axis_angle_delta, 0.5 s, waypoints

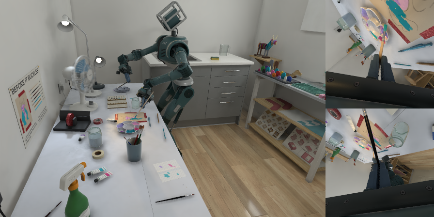R 449 275 205, -14 76 -63, -63 -56 -53, 3. L 381 541 105, 33 81 -48, -82 -1 -58, 7. Base. Camera 572 1831 685, -23 -88 -42, -97 23 3

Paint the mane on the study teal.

right position: 0.0 0.0 0.0; gripper: 0.0
left position: -2.7 -3.2 -2.7; rotation: 0.26 0.01 0.97 0.2; gripper: 0.0
base: 0.0 0.0 0.0
